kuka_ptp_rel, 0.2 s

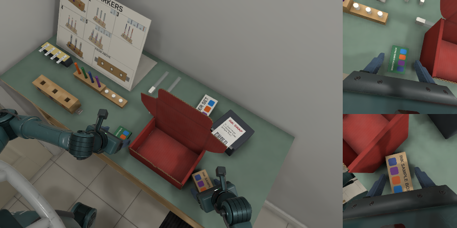R joints 11 76 -17 121 -98 63 -13, 414 -299 20, 34 37 -87, 72 -69 -1, 77. L joints 60 27 -70 124 -145 100 73, 442 54 47, 56 -7 -83, -12 -99 0, 81. Torso joints 343. Base. Camera 181 -221 869, 46 15 -88, 41 -91 6

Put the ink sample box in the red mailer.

R: PTP_REL {A1 -0.03, A2 -0.01, A3 -0.02, A4 -0.04, A5 0.00, A6 -0.03, A7 -0.07}
R: GRIP(37.5)
